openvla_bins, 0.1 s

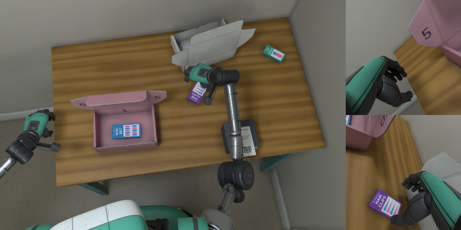R 100 -122 1325, 6 23 97, -86 -48 17, 76, tips 15 2 125, 21 92 126, 4 92 125, -13 93 122, -27 92 108. L -454 39 1240, 1 14 99, -3 99 -14, 35, tips 15 -22 125, 21 -72 125, 4 -72 126, -13 -72 122, -27 -74 109. Base. Camera 2111, 0 -31 -95

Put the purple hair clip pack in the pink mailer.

130 132 142 128 128 128 202 128 128 128 128 128 128 128 128 128 128 128 128 128 128 128 128 128 128 128 128 128 94 128 128 128 128 128 128 128 128 128 128 128 128 128 128 128 128 128 128
